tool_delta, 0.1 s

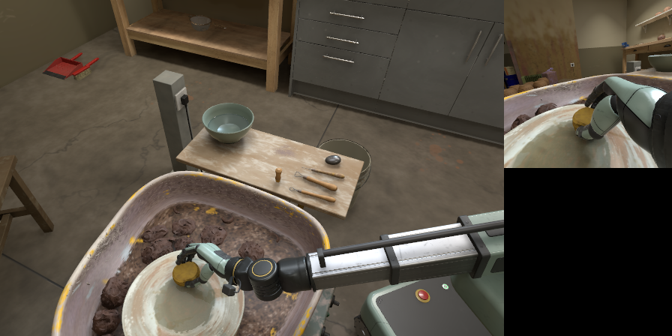R -169 794 426, -73 67 -10, -41 -32 85, 45, tips 16 16 125, 21 76 125, 4 77 126, -13 72 122. Camera 794, 0 70 71, 100 0 0

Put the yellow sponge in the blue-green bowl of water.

R514505477500500500485t499504500i500500500m500498499r500498500
